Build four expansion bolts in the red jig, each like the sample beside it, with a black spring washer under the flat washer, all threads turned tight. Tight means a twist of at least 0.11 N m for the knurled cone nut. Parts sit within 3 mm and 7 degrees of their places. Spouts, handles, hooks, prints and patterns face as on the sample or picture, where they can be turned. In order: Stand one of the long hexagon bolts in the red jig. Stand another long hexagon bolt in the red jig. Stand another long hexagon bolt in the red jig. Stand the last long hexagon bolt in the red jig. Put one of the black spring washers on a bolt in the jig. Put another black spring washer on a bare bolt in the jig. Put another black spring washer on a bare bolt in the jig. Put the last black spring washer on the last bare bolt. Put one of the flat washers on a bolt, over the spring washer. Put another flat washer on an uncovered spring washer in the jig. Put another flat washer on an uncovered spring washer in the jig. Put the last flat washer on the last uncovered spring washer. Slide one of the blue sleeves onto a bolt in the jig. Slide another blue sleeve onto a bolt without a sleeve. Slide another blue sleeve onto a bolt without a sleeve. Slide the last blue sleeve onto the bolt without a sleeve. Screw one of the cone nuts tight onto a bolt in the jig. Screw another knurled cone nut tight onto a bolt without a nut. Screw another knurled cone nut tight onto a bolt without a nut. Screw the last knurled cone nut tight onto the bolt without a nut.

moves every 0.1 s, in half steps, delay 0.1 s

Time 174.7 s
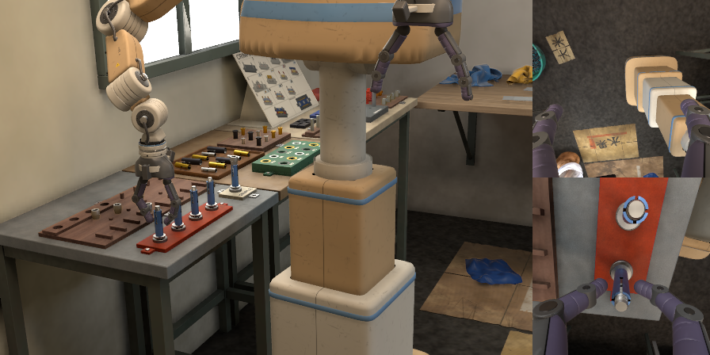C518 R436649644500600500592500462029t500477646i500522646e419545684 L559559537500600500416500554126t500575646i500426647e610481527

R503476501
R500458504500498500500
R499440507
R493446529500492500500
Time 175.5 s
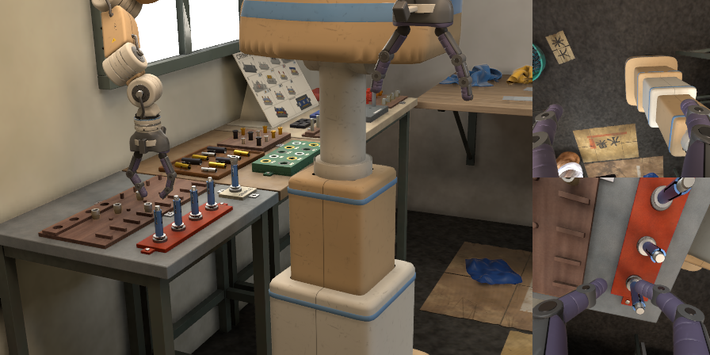C518 R432638658500600500597500476030t500476645i500523646e415532695 L560559537500600500416500554126t500575646i500426647e610481527

R472514596500474500500
R471514599500474500500
R471514599498472501500
R474514595498472501500
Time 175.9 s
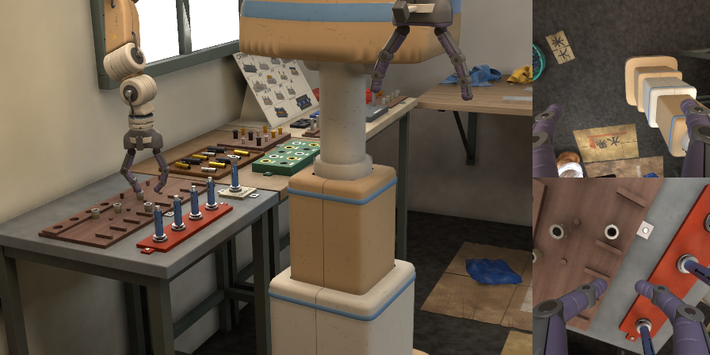C518 R425642679500600500600500496030t500476645i500523646e416523705 L559559537500600500416500554126t500575646i500426647e610481527

R473514598500474500500
R473514598501474502500
R474512595499474503500
R476512587500476500500
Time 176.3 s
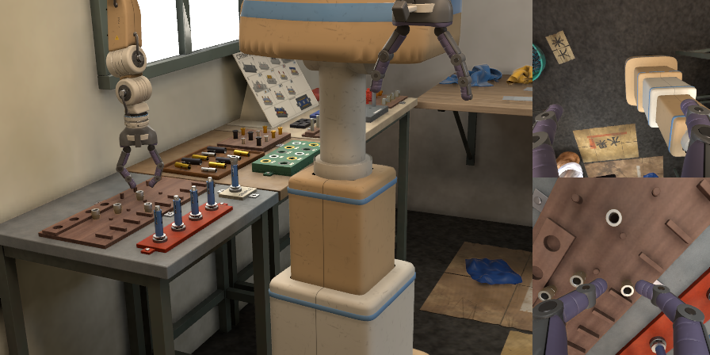C518 R418646701500600500599500516030t500476645i500523646e417520709 L559559537500600500416500554126t500575646i500426647e610481527

R480512574500482500500
R487514552500488500500
R494516528501494502500
R501514511501498502500
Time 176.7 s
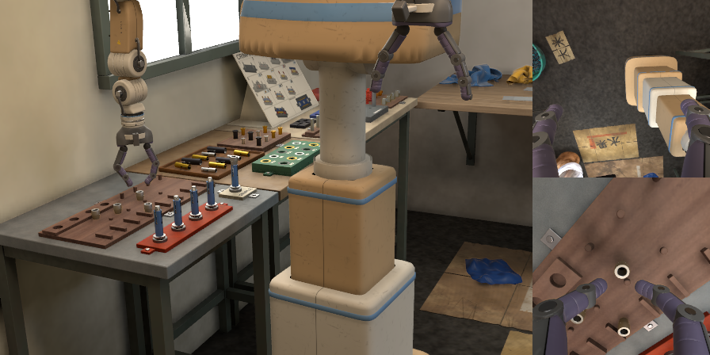C518 R414649715500600500596500528030t500476645i500523646e419522710 L559559537500600500416500554126t500575646i500426647e610481527

R502506504
hold
hold
R503510501
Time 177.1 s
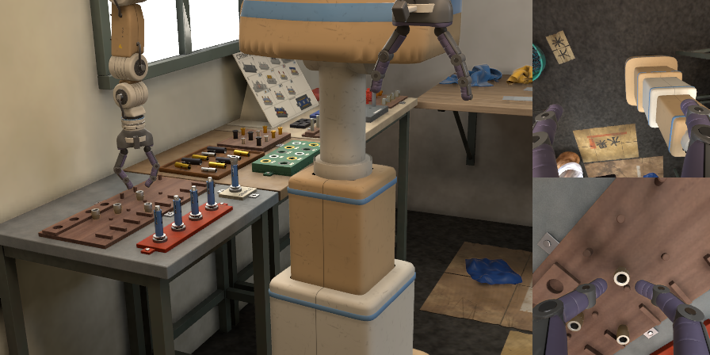C518 R414651715500600500596500529030t500476645i500523646e420525710 L559559537500600500416500554126t500575646i500426647e610481527

R501522502
R501524502
R504522500
R504512500
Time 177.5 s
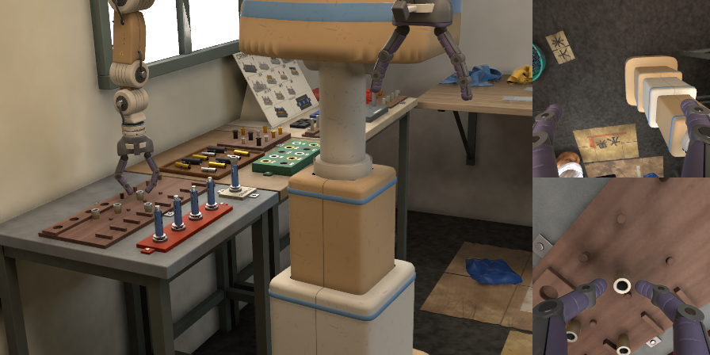C518 R413656715500600500596500529030t500476645i500523646e421529709 L559559537500600500416500554126t500575646i500426647e610481527

hold
hold
Rt500504500i500496500
hold
Ri500496500
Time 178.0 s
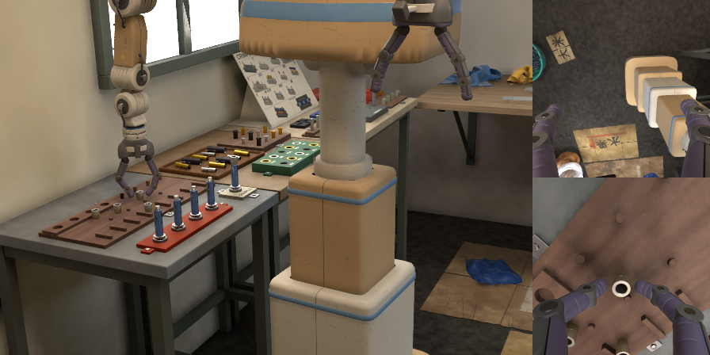C518 R414657715500600500596500529026t500478645i500521646e422531709 L559559537500600500416500554126t500575646i500426647e610481527

Rt500504500i500496500
Ri500496501
Rt500504501i500496501
Rt500501500i500498500
Rt500503499i500494498
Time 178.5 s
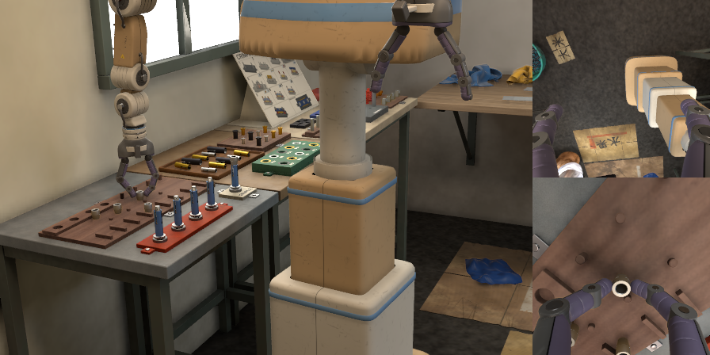C518 R414657715500600500596500529018t500483646i500517647e422531709 L559559537500600500416500554126t500575646i500426647e610481527

Rt500507497i500488495
Rt500510496i500484493
R503496501
R503490501t500511496i500485494
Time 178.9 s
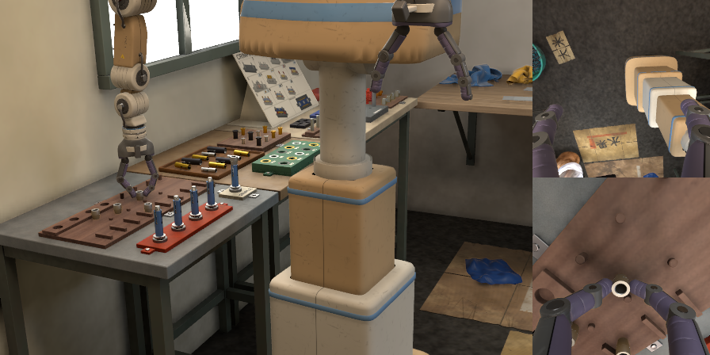C518 R414657715500600500596500529015t500483646i500515646e422531709 L559559537500600500416500554126t500575646i500426647e610481527

R503482501
R512470496
R524462490
R544462481
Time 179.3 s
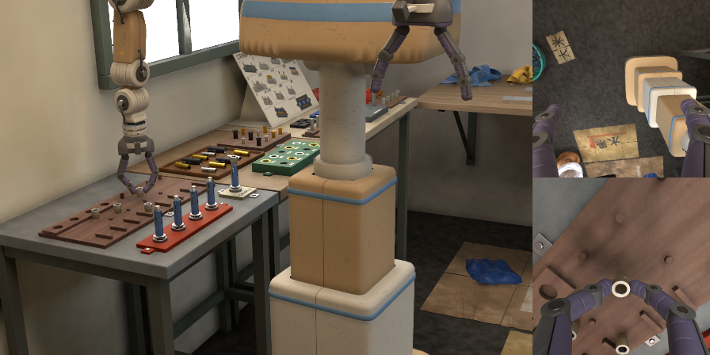C518 R414654715500600500596500529015t500484646i500515646e421528710 L559559537500600500416500554126t500575646i500426647e610481527

R565466472
R577466466
R582464463
R584462462
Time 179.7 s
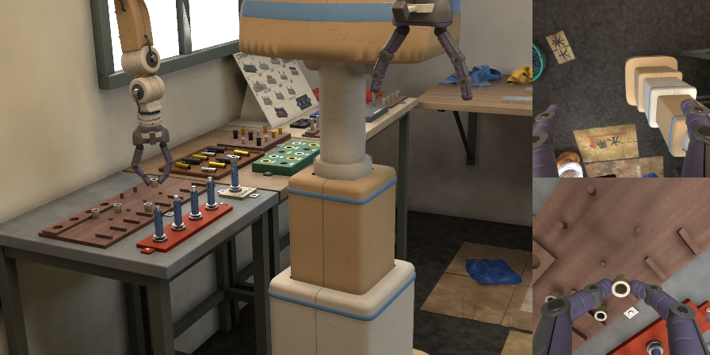C518 R427646709499600500596500529015t500484646i500515646e419520711 L559559537500600500416500554126t500575646i500426647e610481527

R586462461
R584464462
R584464462
R577466466
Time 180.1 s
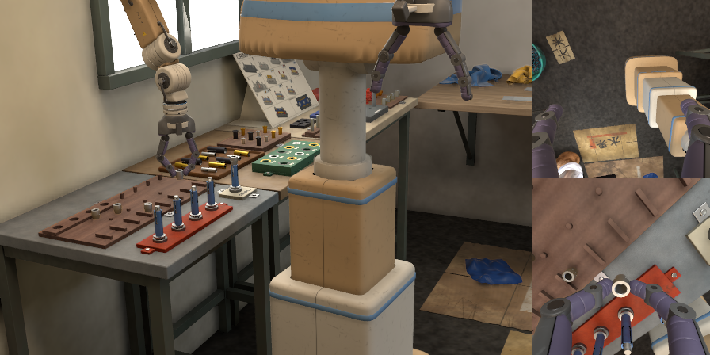C518 R445639701500600501596500529015t500484646i500515646e419518712 L559559537500600500416500554126t500575646i500426647e610481527

R568470471
R554478478
R537486485
R524496490
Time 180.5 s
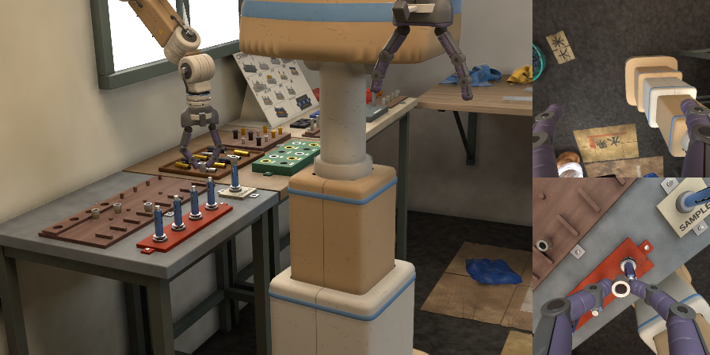C518 R459633695500600500596500529015t500484646i500515646e421522713 L559559537500600500416500554126t500575646i500426647e610481527

R512504496e501514493
hold
hold
R503498501
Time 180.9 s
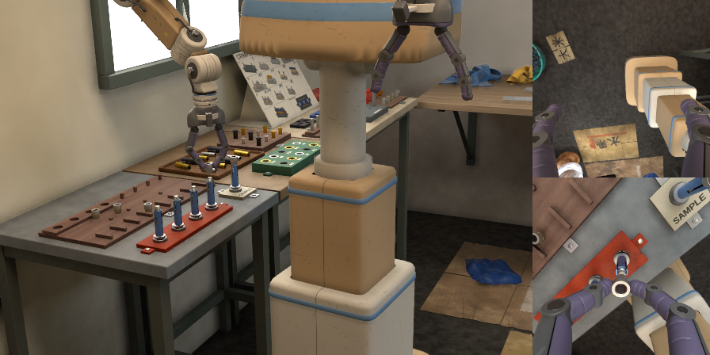C518 R462633693500600500596500529015t500484646i500515646e421525712 L559559537500600500416500554126t500575646i500426647e610481527

hold
R503500501
R504506503
R504512503501500502500
R503510501
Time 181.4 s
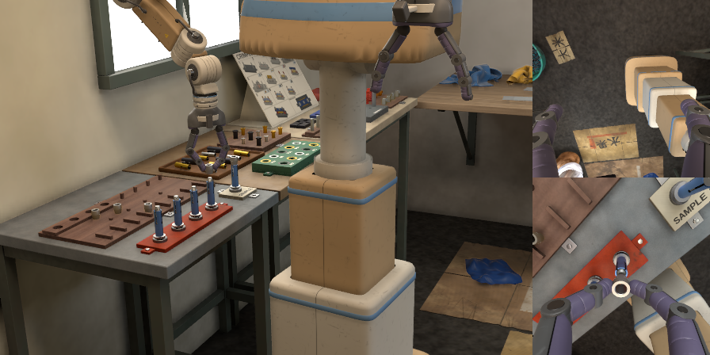C518 R462634693500600500596500529015t500484646i500515646e422526712 L559559537500600500416500554126t500575646i500426647e610481527

R503506501
R503504501
R503506501
R503506501
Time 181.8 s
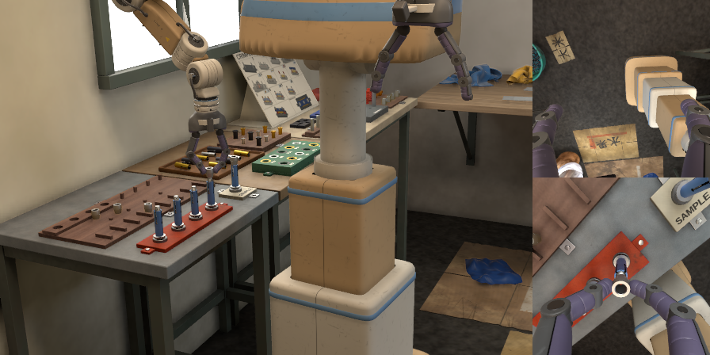C518 R462636693499600501596501529015t500484646i500515646e422528712 L559559537500600500416500554126t500575646i500426647e610481527

R501504502
hold
hold
hold
R503500501499544503500
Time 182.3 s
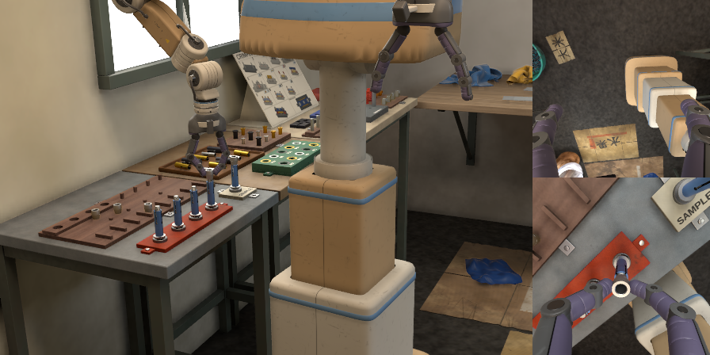C518 R462637693499600501596501529014t500484646i500515646e422528711 L559559537500600500416500554126t500575646i500426647e610481527

R503500501499590503500
R503498501498604501500
R501498502498606501500
R501500502498608501500
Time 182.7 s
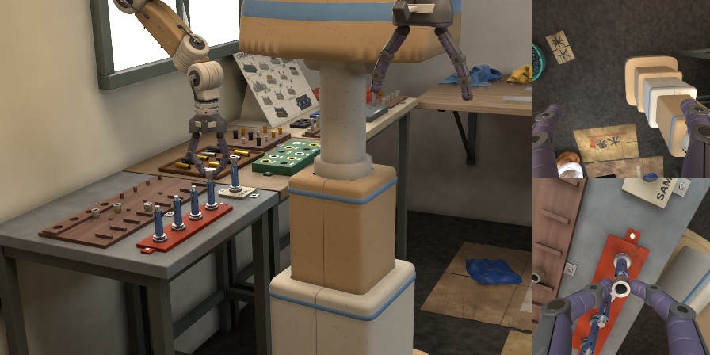C518 R462637693498600501597502477015t500484646i500515646e423529712 L560559537500600500416500554126t500575646i500426647e610481527

R501500502498606501500
R503498501498608501500
R503498501498606501500
R501500502498606501500
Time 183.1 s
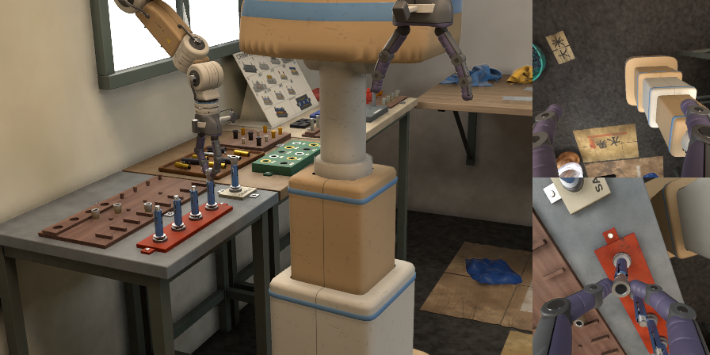C518 R462637693498600501550502413015t500484646i500515646e424528713 L560559537500600500416500554126t500575646i500426647e610481527

R501500502498606501500
R501498502498606501500
R503498501496608502500
R503500501496608502500e496502497
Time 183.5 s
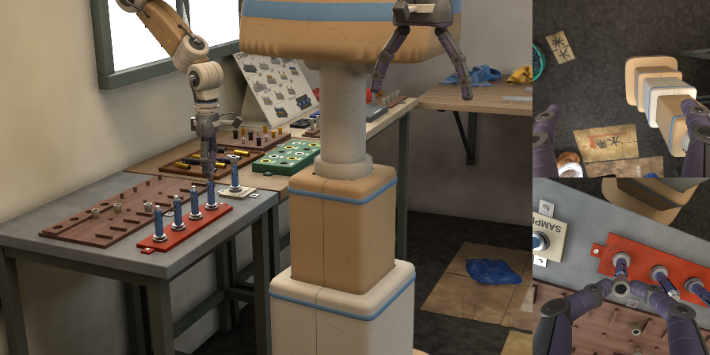C518 R462637693499600501472501404015t500484646i500515646e424528714 L560559537500600500416500554126t500575646i500426647e610481527

R501500502498604501500
R501498502498606501500
R503498501498608501500
R503500501498606501500
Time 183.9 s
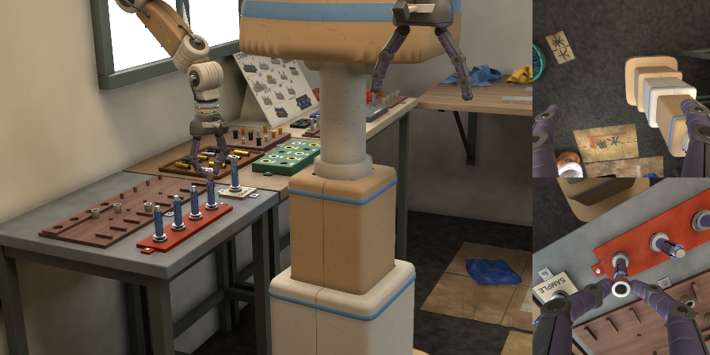C518 R462637693498600501411499454015t500484646i500515646e424528714 L559559537500600500416500554126t500575646i500426647e610481527

R503500501498606501500
R501498502498606501500
R501498502498600501500
R503500501498562501500
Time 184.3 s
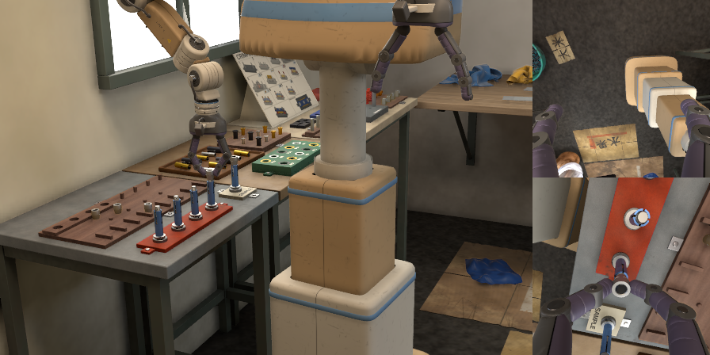C518 R462637693499600501406498533014t500484645i500515646e425528714 L560559537500600500416500554126t500575646i500426647e610481527

R503500501498522501500
hold
hold
Rt500508497i500489496
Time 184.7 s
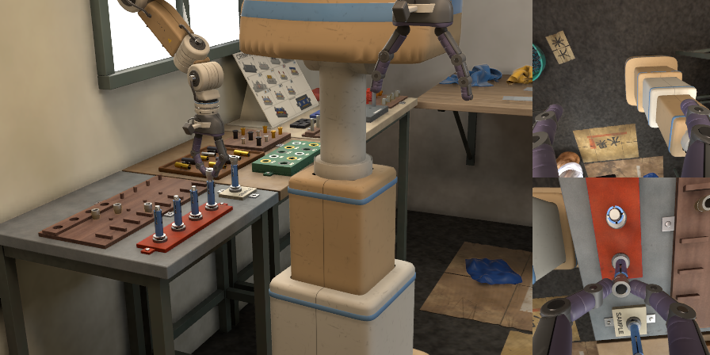C518 R462638693499600500418499558015t500484645i500515646e425528715 L559559537500600500416500554126t500575646i500426647e610481527

Rt500503499i500496499
Rt500499500i500501500
Rt500497500i500503500
Rt500496500i500503500
hold
Ri500502500
hold
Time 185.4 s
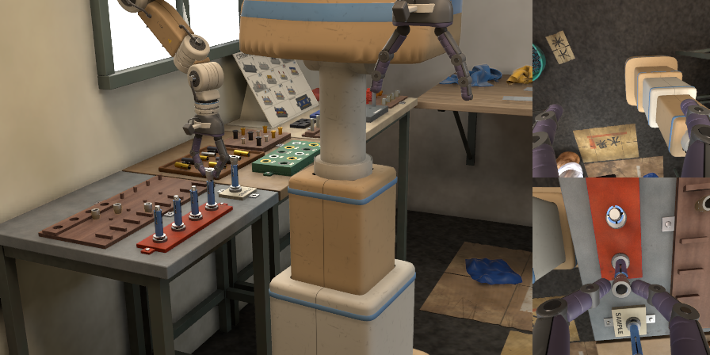C518 R462638693498600500418499557023t500480646i500519647e425528715 L559559537500600500416500554126t500575646i500426647e610481527

R503496501500492500500t500499500
R501496502500456500500i500501500
R501498502502418499500
R503498501502402499500
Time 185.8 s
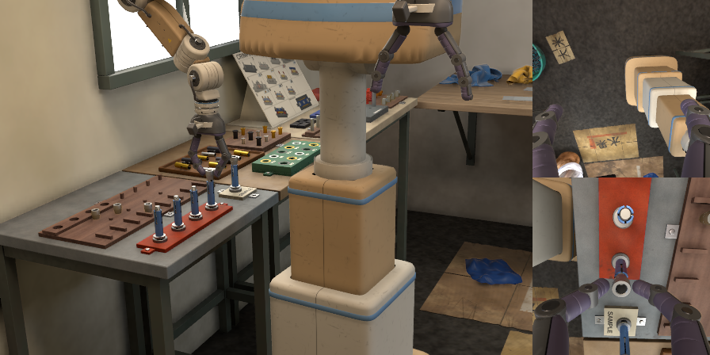C518 R462638694499600500407499538025t500479646i500520646e425528715 L559559537500600500416500554126t500575646i500426647e610481527

R503498501502396499500
R503498501502398499500
R501498502500394500500
R501498502500396500500
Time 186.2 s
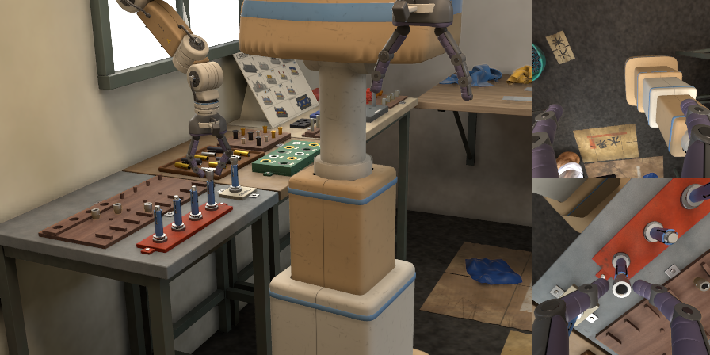C518 R462638693499600501408499462025t500479646i500521647e424528714 L559559537500600500416500554126t500575646i500426647e610481527

R503498501503396501500
R503498501503394501500
R503496501502396499500
R501496502502398499500
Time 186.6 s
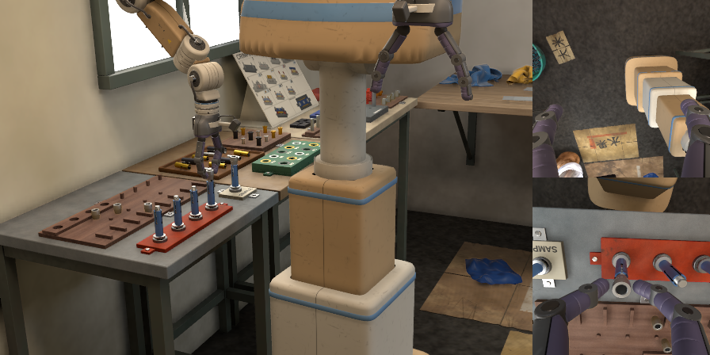C518 R462638693498600501462500408025t500479646i500521647e424529714 L559559537500600500416500554126t500575646i500426647e610481527

R503498501502396499500e494500494
R503498501502396499500
R503498501500396500500
R503498501500396500500
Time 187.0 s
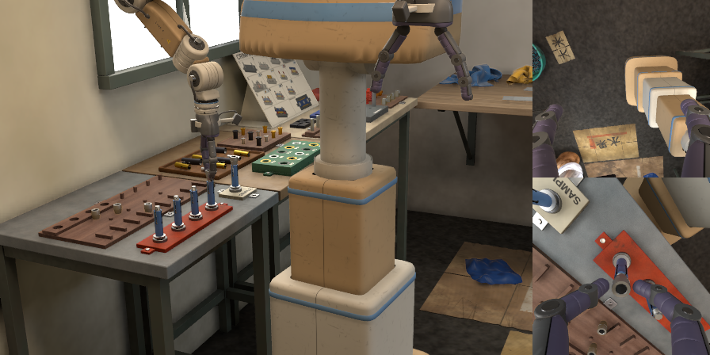C518 R462638693499600501538501408025t500479646i500521647e424529713 L559559537500600500416500554126t500575646i500426647e610481527

R503498501502396499500
R501498502503398501500
R501496502503394501500
R503496501502396499500
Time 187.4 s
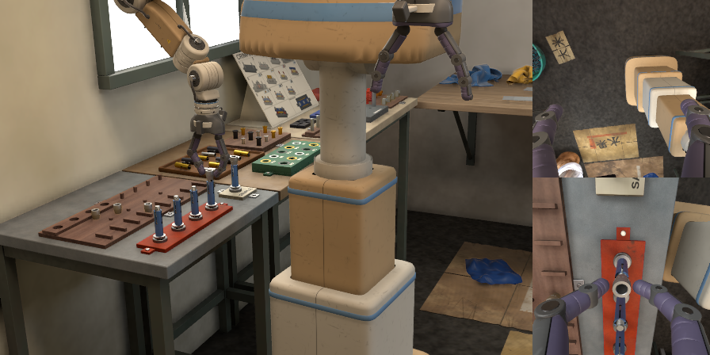C518 R462638693498600501593502462025t500479646i500521647e423529713 L559559537500600500416500554126t500575646i500426647e610481527

R503498501502398499500
R503498501502394499500e495502491
R503498501502398499500
R503498501500396500500
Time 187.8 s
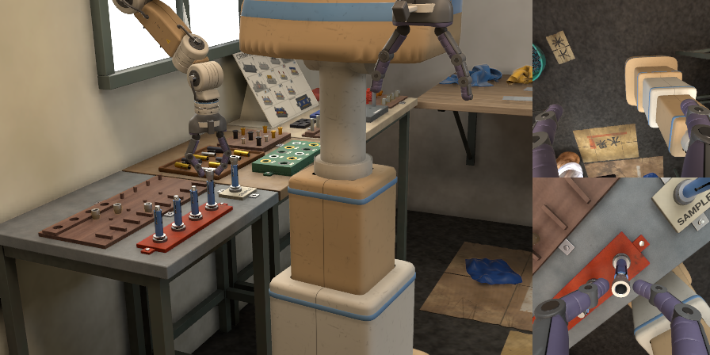C518 R462637693499600501592501538025t500479646i500521647e423529712 L559559537500600500416500554126t500575646i500426647e610481527

R504498503500396500500
R501498502502396499500
R501498502502398499500
R503496501500398500500
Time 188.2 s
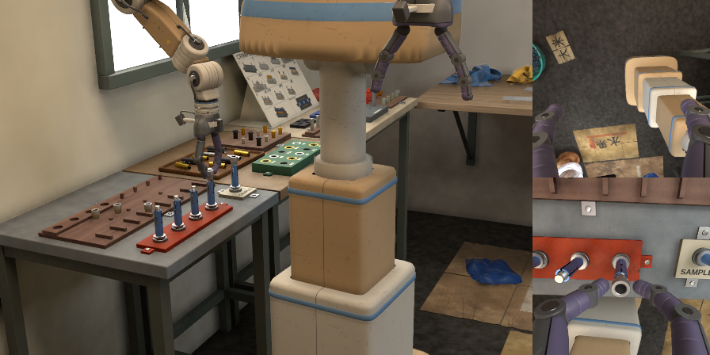C518 R462637693499600501537500593025t500479646i500521647e422529711 L560559537500600500416500554126t500575646i500426647e610481527

R503496501501398502500
R503498501503394501500
R503498501502404499500
R501498502500440500500
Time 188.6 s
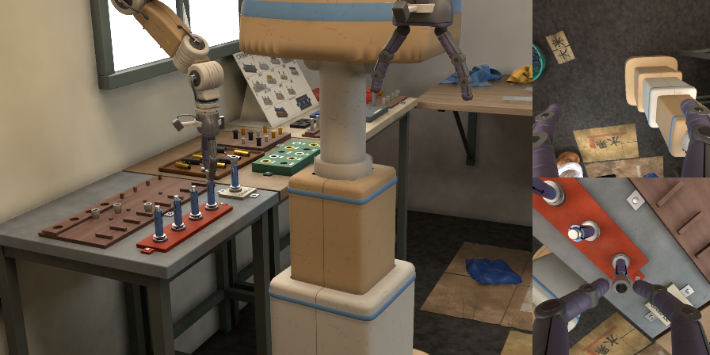C518 R463637693498600501462499593025t500479646i500521647e422529711 L559559537500600500416500554126t500575646i500426647e610481527

R501498502500478500500
hold
hold
Rt500504500i500495500
hold
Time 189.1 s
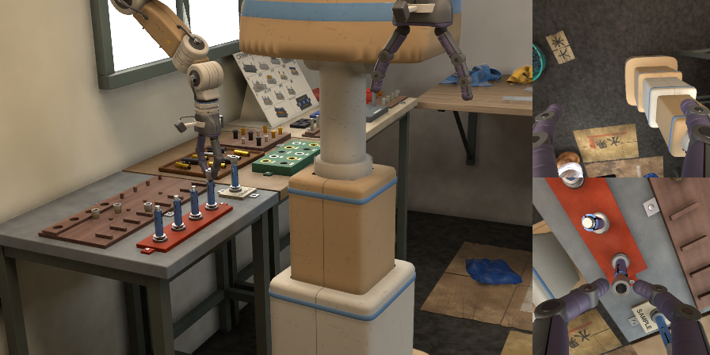C518 R462637693499600501446499584025t500479646i500521647e422529711 L559559537500600500416500554126t500575646i500426647e610481527

Ri500495500
Rt500504500i500495500
Rt500499500i500499499
Rt500503499i500494498
R503498501500506500500t500505498i500492497
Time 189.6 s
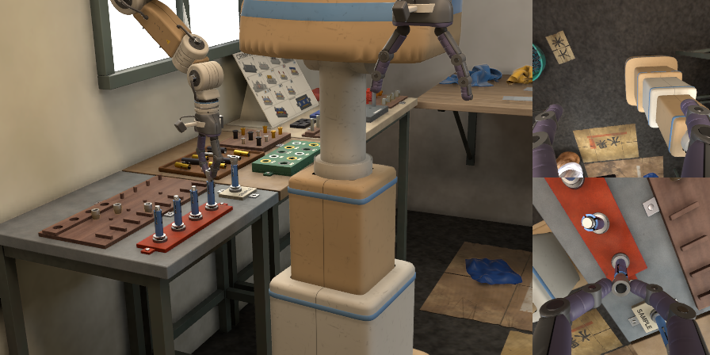C518 R462637693499600501446499584018t500482646i500516647e422529711 L559559537500600500416500554126t500575646i500426647e610481527

R503498501498544501500
R503498501498582501500
R501498502498600501500
R501498502498602501500
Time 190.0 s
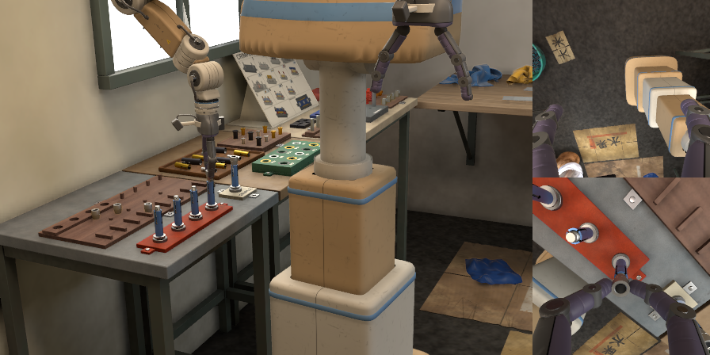C518 R462637693499600500486499599016t500483646i500515646e422529711 L559559537500600500416500554126t500575646i500426647e610481527

R502498499498602501500e498502496
R503498501498606501500
R503498501498604501500
R503498501498604501500
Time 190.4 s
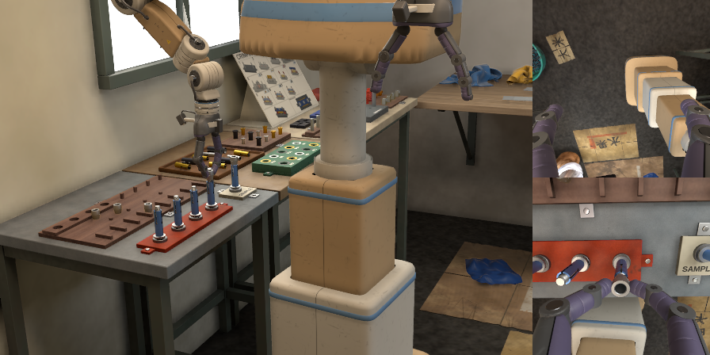C518 R462637693498600500560501580016t500483646i500515646e422529711 L559559537500600500416500554126t500575646i500426647e610481527

R501498502498604501500
R501498502498604501500
R501498502498604501500
R503498501498604501500
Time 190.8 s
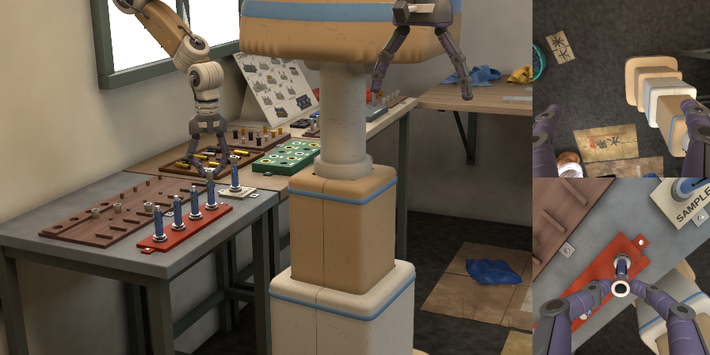C518 R462638693498600500599502514016t500483646i500515646e423529712 L559559537500600500416500554126t500575646i500426647e610481527

R503498501498602501500
R503498501497602499500
R501498502497604499500
R501498502498606501500
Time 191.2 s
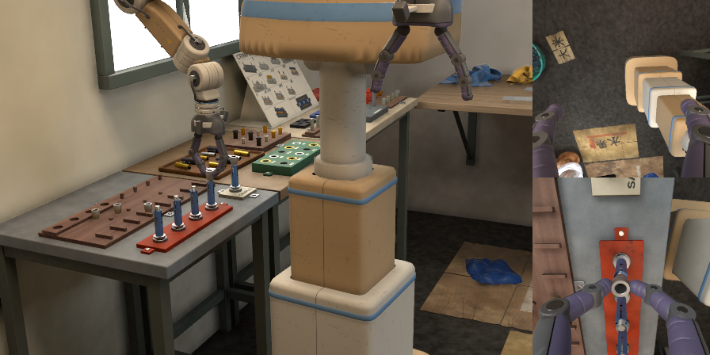C518 R462638693499600500581501441016t500483646i500515646e423529713 L559559537500600500416500554126t500575646i500426647e610481527

R503498501498604501500
R503498501498602501500
R503498501498604501500e495500496
R503498501498602501500
